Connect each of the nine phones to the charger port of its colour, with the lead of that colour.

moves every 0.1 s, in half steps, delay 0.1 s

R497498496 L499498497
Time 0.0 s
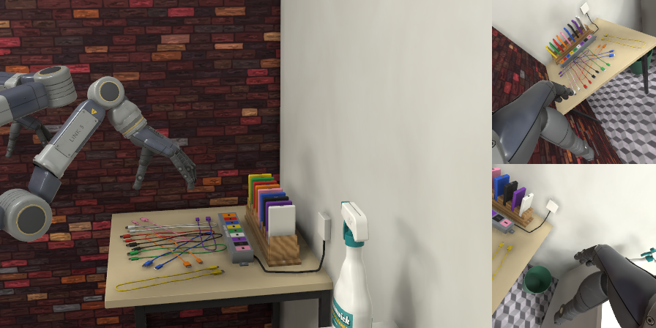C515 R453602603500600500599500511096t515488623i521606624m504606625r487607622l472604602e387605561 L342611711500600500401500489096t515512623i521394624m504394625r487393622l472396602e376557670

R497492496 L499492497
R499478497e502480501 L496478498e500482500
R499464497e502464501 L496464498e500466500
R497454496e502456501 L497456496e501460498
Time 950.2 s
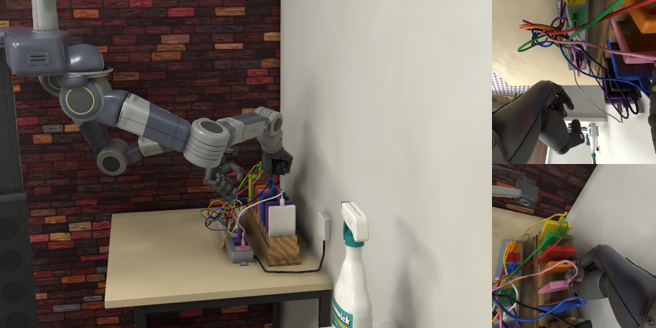C515 R516637718491600500539504592000t510543623i522553626m507545563r490543556l478542551e475585625 L494630689563501422531408524010t517471606i517435608m506457574r490459565l478461559e396623744

Rt513516495i501484493
hold
Rt515518494
hold
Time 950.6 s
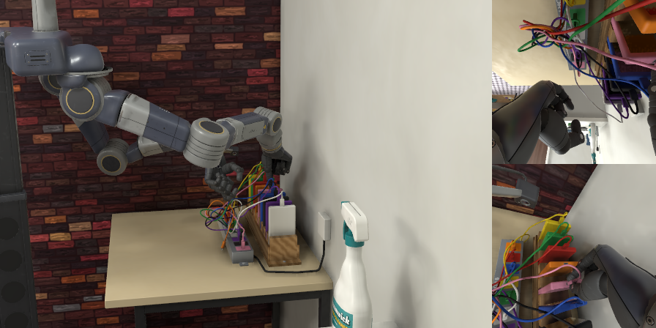C515 R516637718491600500539503592000t507541624i518551625m507545563r490543556l478542551e475585625 L494630689563501422531408524010t517471606i517435608m506457574r490459565l478461559e396623744

R498510499
R498508499
R498506499
Rt516518494
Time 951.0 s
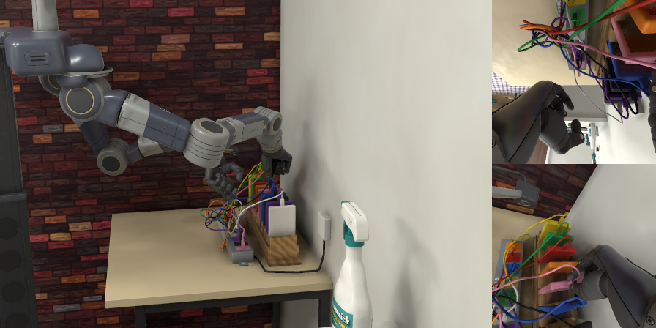C515 R516637718491600500539504592000t508541624i518552625m507545563r490543556l478542551e475584625 L494630689563501422531408524010t517471606i517435608m506457574r490459565l478461559e396623744

hold
hold
R498504499
R497504501
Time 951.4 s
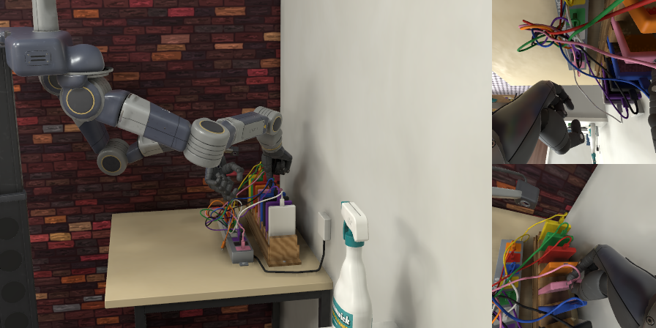C515 R516637718491600500539504592000t508541624i518552625m507545563r490543556l478542551e475584625 L494630689563501422531408524010t517471606i517435608m506457574r490459565l478461559e396623744

R497502501
R498500499
hold
hold
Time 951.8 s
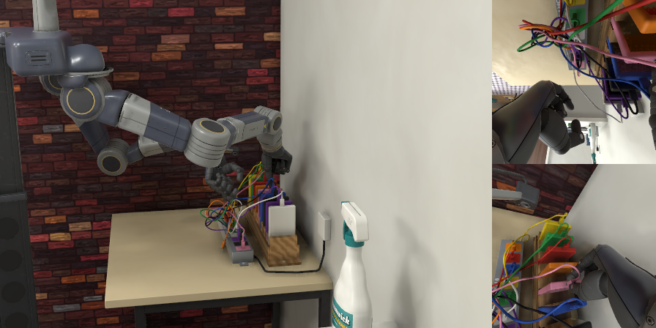C515 R516637718491600499539504592000t508540624i518552625m507545563r490543556l478542551e475584625 L494630689563501422531408524010t517471606i517435608m506457574r490459565l478461559e396623744

R496500500
hold
R498500499
R498498499
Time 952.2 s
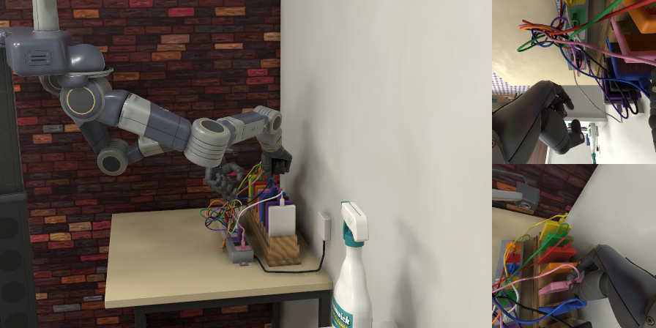C515 R516637718491600499539504592000t508540624i518552625m507545563r490543556l478542551e475584625 L494630689563501422531408524010t517471606i517435608m506457574r490459565l478461559e396623744

hold
hold
hold
R498502499t516521492i502482492
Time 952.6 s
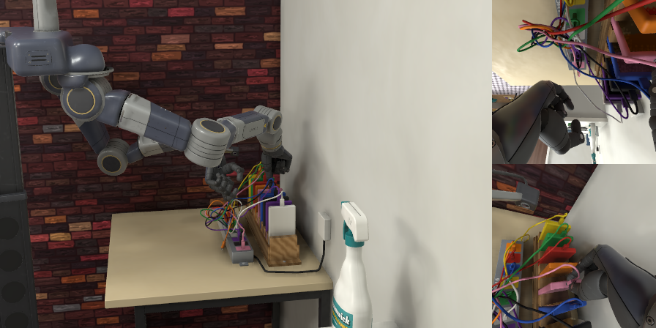C515 R516636718491600499539504592000t509540624i518552625m507545563r490543556l478542551e475584625 L494630689563501422531408524010t517471606i517435608m506457574r490459565l478461559e396623744

R498506499t516522491
R498508499
R499510497
R499512497
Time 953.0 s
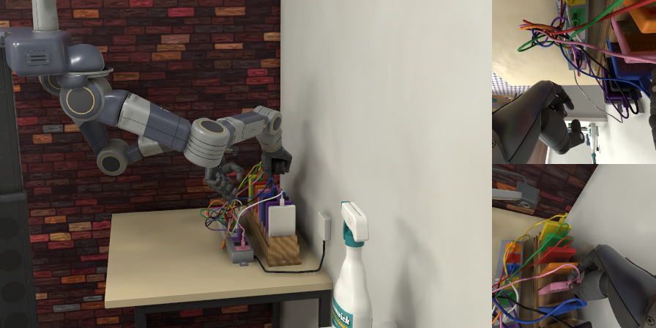C515 R516637718491600500539504592000t508540624i516553625m507545563r490543556l478542551e475584625 L494630689563501422531408524010t517471606i517435608m506457574r490459565l478461559e396623744

R499512497
R499512497
hold
hold
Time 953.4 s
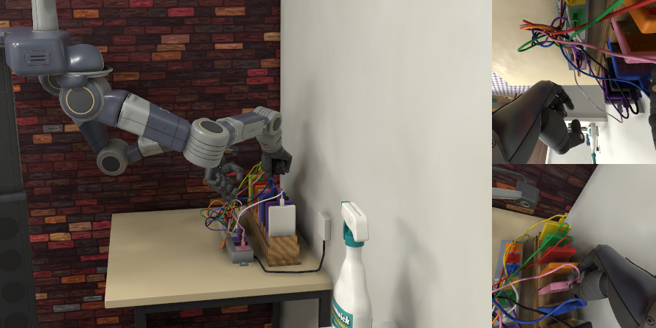C515 R516637718491600500539504592000t508540624i516553625m507545563r490543556l478542551e475585625 L494630689563501422531408524010t517471606i517435608m506457574r490459565l478461559e396623744

R497514496t517524490i504480491
Rt517525490
R498516495
hold
hold
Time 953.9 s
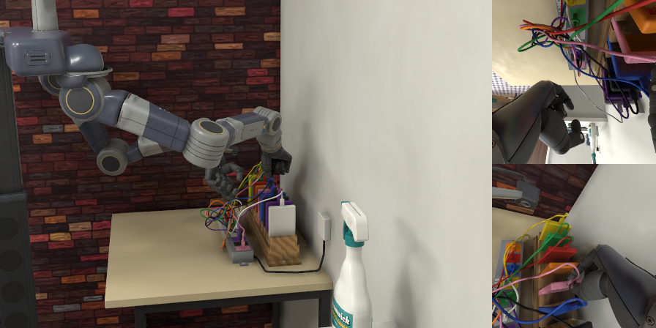C515 R516637718491600500539503592000t509540624i517553625m507545563r490543556l478542551e475585625 L494630689563501422531408524010t517471606i517435608m506457574r490459565l478461559e396623744

R502516496499500502500t517526489i504478490
R502518496500500504500t517527488i504477489
R501518494500500504500i504477489
R501520494i504477488
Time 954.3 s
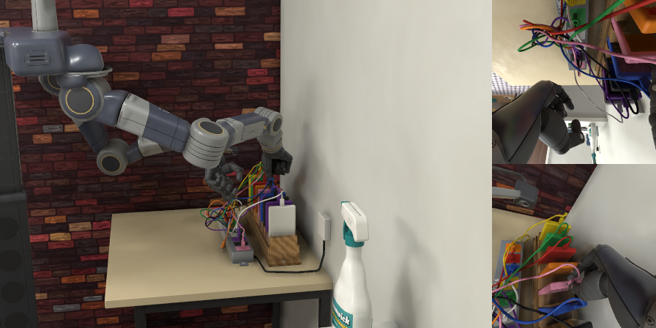C515 R516637718490600501539503592000t509540624i518552625m507545563r490543556l478542551e475585625 L494630689563501422531408524010t517471606i517435608m506457574r490459565l478461559e396623744

R500520496499500502500
Rt509526489i504476488
R500518496
hold
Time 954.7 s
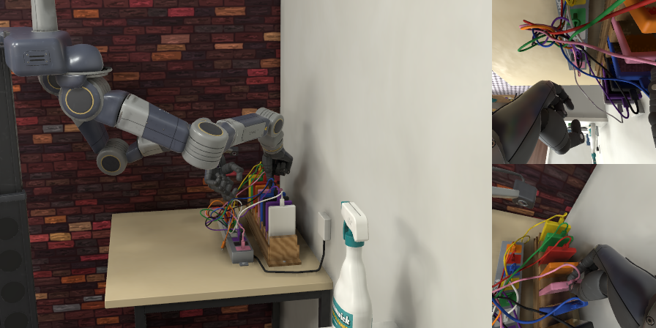C515 R516637718489599502539503592000t508540624i517551625m507545563r490543556l478542551e475586625 L494630689563501422531408524010t517471606i517435608m506457574r490459565l478461559e396623744

Ri504479489
R500514496t512525490i504480490
Rt512524491i503481491
R501510498t512523491i503482491
R500508500i503483492
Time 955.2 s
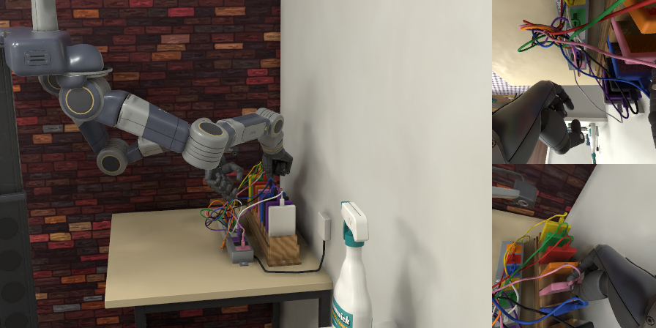C515 R516638718489599501539503592000t506540624i518550625m507545563r490543556l478542551e475586625 L494630689563501422531408524010t517471606i517435608m506457574r490459565l478461559e396623744

R498508499
Rt512523492
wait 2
R499506497t513522492i503485493
R498504499
R498502499t513521493i503486494
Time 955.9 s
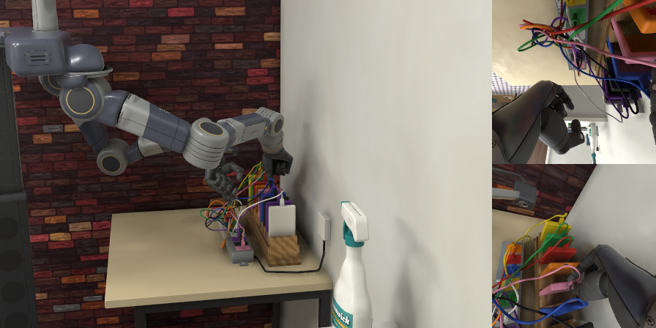C515 R516637718489599501539503592000t506539624i517550625m507545563r490543556l478542551e475585626 L494630689563501422531408524010t517471606i517435608m506457574r490459565l478461559e396623744

R498500499t513520493i503487494
hold
Rt509517494i497485493
R495500502
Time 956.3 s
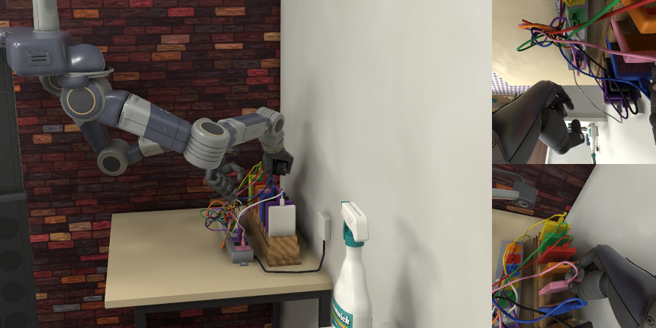C515 R516637718489599501539504592000t511542624i523552625m507545563r490543556l478542551e475585625 L494630689563501422531408524010t517471606i517435608m506457574r490459565l478461559e396623744

hold
Rt506512496i496485493 L497500501
R497500501t502504499i498495498
Rt501499500i501501500
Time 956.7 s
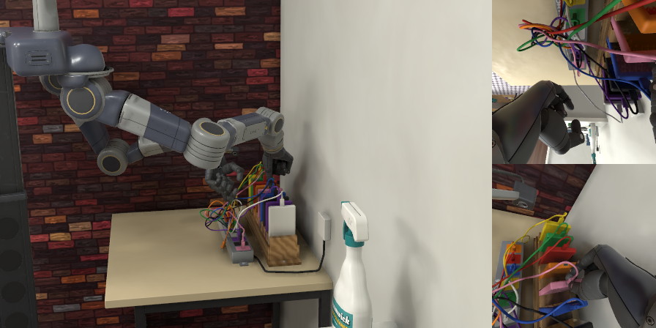C515 R516637718489599501539504592000t509541624i519552625m507545563r490543556l478542551e475585626 L494630689563501422531408524010t517471606i517435608m506457574r490459565l478461559e396623744

Rt503499500i505502500
Rt502498500i502503500
Rt501496500i502504500
Rt503492500i498508500m500499505r500498503l501498502
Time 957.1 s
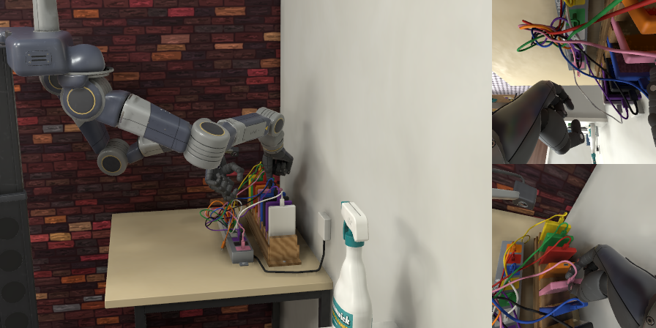C515 R516638718489599501539504592000t510539624i523555626m507545563r490543556l478542551e475585626 L494630689563501422531408524010t517471606i517435608m506457574r490459565l478461559e396623744

Rt504494500i496506500m500498507r500498506l500499503
Ri495504500m500498508r500499504l500499504
Ri495501500m500500506r500500503l500499503
R498498499t501500500m500501504r500500502l501498504
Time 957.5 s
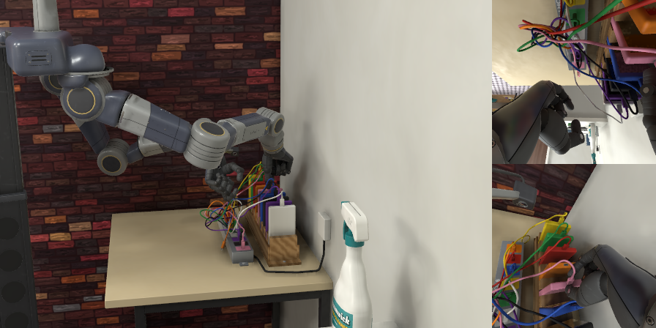C515 R516637718489599501539504592004t514533624i519561626m507543571r490541561l478541555e475585626 L494630689563501422531408524010t517471606i517435608m506457574r490459565l478461559e396623744

Ri497500500l501499504
Rm500500502r500500502l501499503
R498498499r500500502
Rr500500502l500500501
Rr500500502
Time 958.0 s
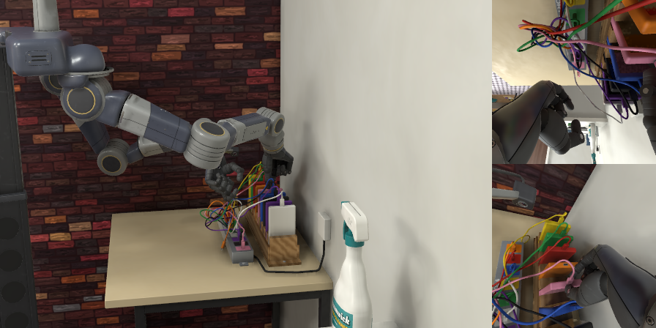C515 R516637718489599501539504592005t514533624i516562626m507543574r490541564l479539559e475585626 L494630689563501422531408524010t517471606i517435608m506457574r490459565l478461559e396623744

hold
Rr500499501
Rr500499501
R498498499500502500500t501498501i500502500
R496496500497512496500 L492504498
R493496501495524491500 L487508498
R492494503494528488500t500499500e507482495 L486510498
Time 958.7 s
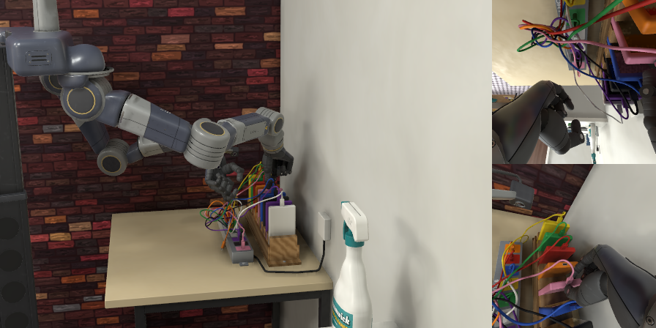C515 R516637718490599500543504590007t515531625i516563626m507543574r490540566l478539560e475585625 L494631689563501422531408524010t517471606i517435608m506457574r490459565l478461559e395623744

R494494504496530489500 L486510498
R494494504497530492500 L487510498
R492492503499530493500 L489510499
R493492501499530493500 L491506500
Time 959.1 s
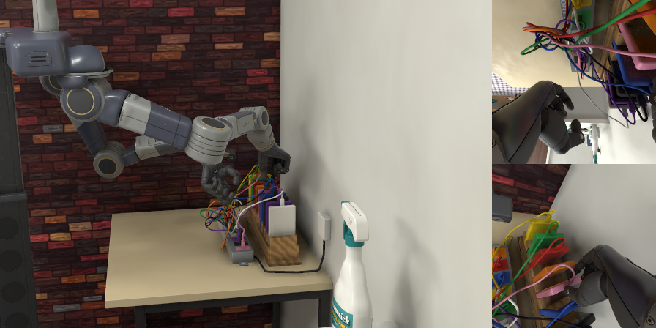C515 R516636719497600499562503579008t515530625i516563626m507543575r490540566l478539560e476582624 L491633689563501422531408524010t517471606i517435608m506457574r490459565l478461559e393625743

R493490501500532491500
R493490501500532491500e504492515
R493492501499532493500
R495492502499532493500
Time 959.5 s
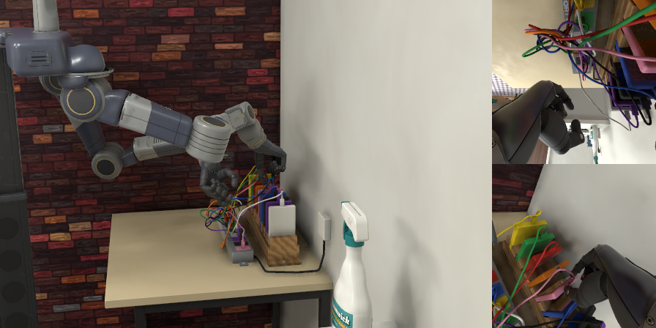C515 R515635719502600499577499564008t515530625i516563626m507543575r490540566l478539560e476581626 L490634689563501422531408524010t517471606i517435608m506457574r490459565l478461559e391625743

R492492503500532491500
R492490503501532489500
R492490503502530492500
R495494502503520495500
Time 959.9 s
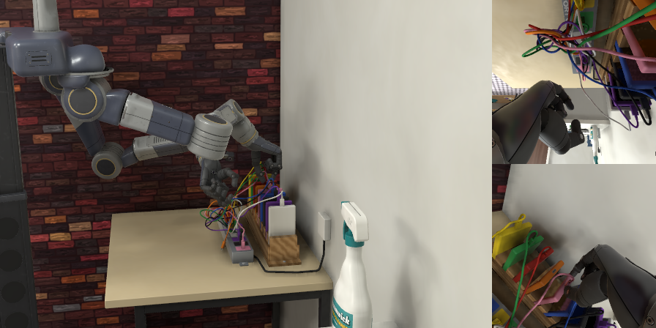C515 R514633719509600497591493542008t515530625i516563626m507543575r490540566l478539560e477582631 L490634689563501422531408524010t517471606i517435608m506457574r490459565l478461559e392625743

hold
R498498499
hold
Rt500505500i500496500
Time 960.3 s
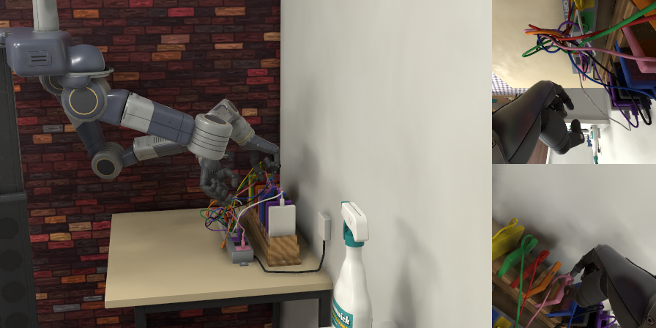C515 R514632720511599497594491533008t515530625i516563626m507543575r490540566l478539560e476582633 L490634689563501422531408524010t517471606i517435608m506457574r490459565l478461559e392625743

R498500499t500506500i500495500
R499502497i500494500
Rt500505500i501494500
Rt500505500i501494500
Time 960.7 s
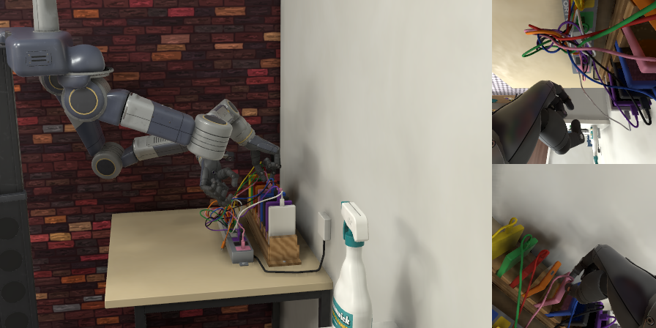C515 R514633719511599497594491533000t515536625i516558626m507543575r490540566l478539560e476582632 L490634689563501422531408524010t517471606i517435608m506457574r490459565l478461559e392625743

Rt500505500i501494500
hold
Rt500506498i501493498m500500499r500500499
Rt501512496i502488496m500500497r500500497l501500497
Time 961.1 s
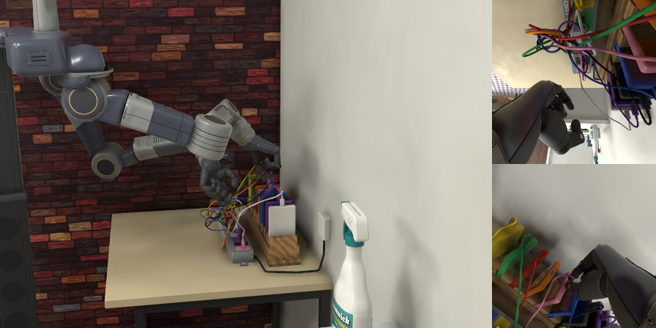C515 R514632719511599497594491533000t515538625i516555627m507543575r490540566l478539560e476582632 L490634689563501422531408524010t517471606i517435608m506457574r490459565l478461559e392625743

Ri502487496
Rm500500497r500500497
Rm500500497r500500497l501501497
Rm500500497r500500497
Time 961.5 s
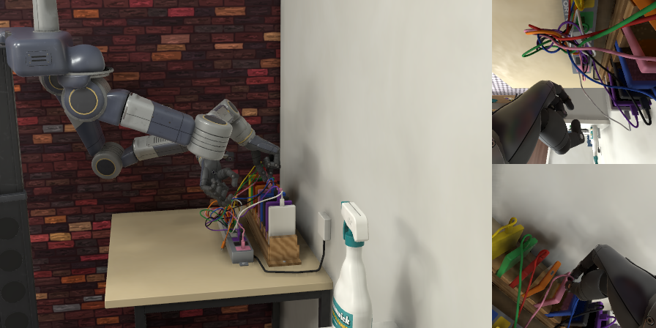C515 R514632719511599497594491533000t515539625i517553626m507543571r490540563l479539557e476582632 L490634689563501422531408524010t517471606i517435608m506457574r490459565l478461559e392625743

Rm500500497r500500497
R500498496503500504500m500500497r500500497l500500498
R503498493507500508500
R506498492508500511500m500500497r500501497l500500498e501498485
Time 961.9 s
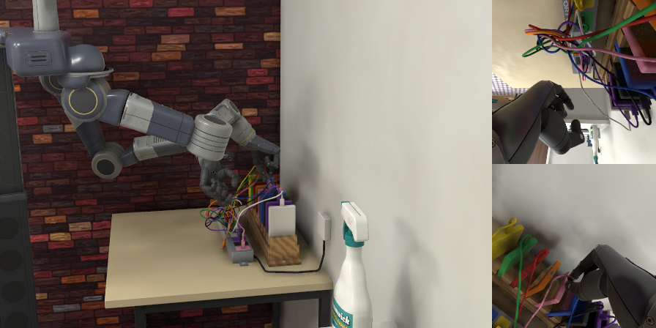C515 R514632719509600499594492533000t515539625i517553626m507543567r490540559l479540554e476583632 L490634689563501422531408524010t517471606i517435608m506457574r490459565l478461559e392625743

R506500492508500511500
R506502492511500510500
R506502492511500510500m500501498r499501499l500501499
hold
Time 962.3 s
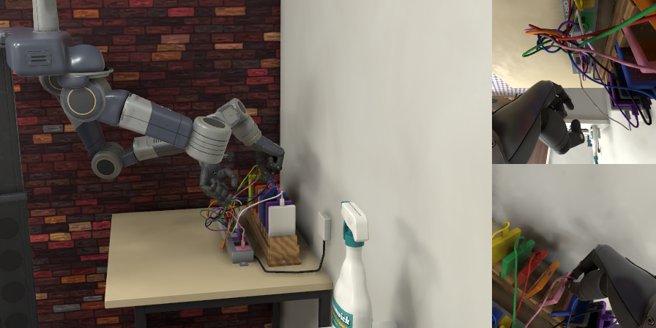C515 R516632718501600507594497533000t515539625i517553626m507543565r490541557l479540552e476583628 L490634689563501422531408524010t517471606i517435608m506457574r490459565l478461559e392625743

hold
Rm500501499r500502499l500501499
hold
R498502499500502500500t501514496i502488496
R498504499500508500500t501515495i502486495
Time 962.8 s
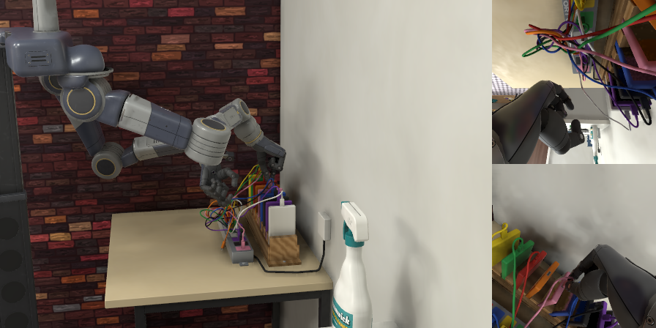C515 R516632717500600508594498533000t515539625i517553626m507545563r490543556l478542551e476584626 L490634689563501422531408524010t517471606i517435608m506457574r490459565l478461559e392625743

R498506499500512500500
R498508499500514500500
R498510499500514500500
R498512499497510501500
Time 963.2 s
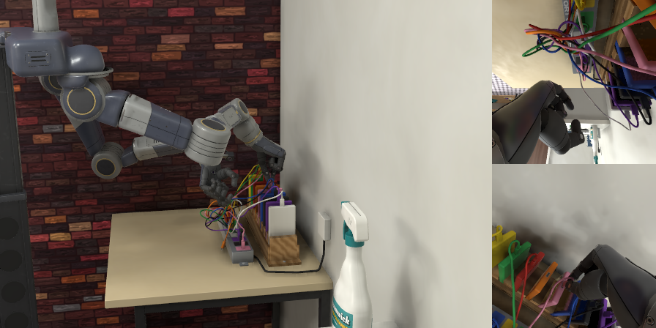C515 R517632717501600509597497526000t515539625i516553626m507545563r490543556l478542551e476584628 L490634689563501422531408524010t517471606i517435608m506457574r490459565l478461559e392625743

R498512499497508501500
R498512499
hold
hold
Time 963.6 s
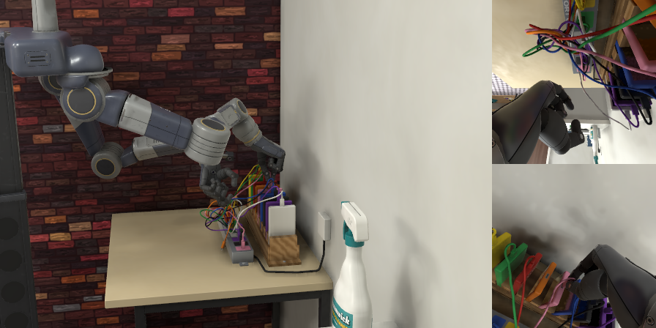C515 R517632717501600508598497520000t514539625i516553626m507545563r490543556l478542551e476585630 L490634689563501422531408524010t517471606i517435608m506457574r490459565l478461559e392625743

R496512500500508500500
R496512500500516500500
R495512502499518502500
R495514502497518501500e500498522
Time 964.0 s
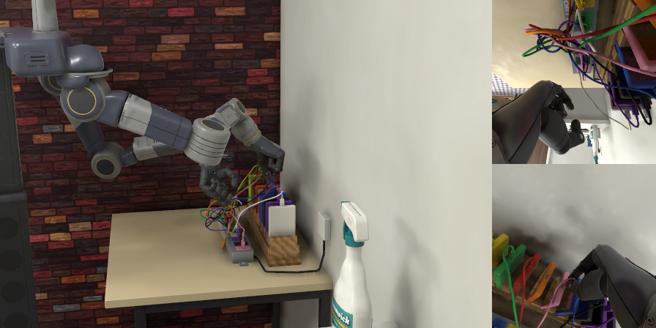C515 R517632717502600509599497515000t514539625i516553626m507545563r490543556l478542551e475585631 L490634689563501422531408524010t517471606i517435608m506457574r490459565l478461559e392625743

R496514500498516499500
R496514498498512499500
R496516498499508502500
hold
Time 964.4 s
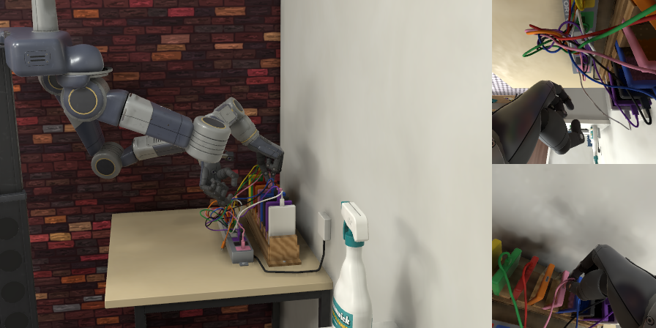C515 R516633718503600508600497504000t514539625i516552626m507545563r490543556l478542551e476584634 L490634689563501422531408524010t517471606i517435608m506457574r490459565l478461559e392625743

R498514499
hold
hold
R497516496
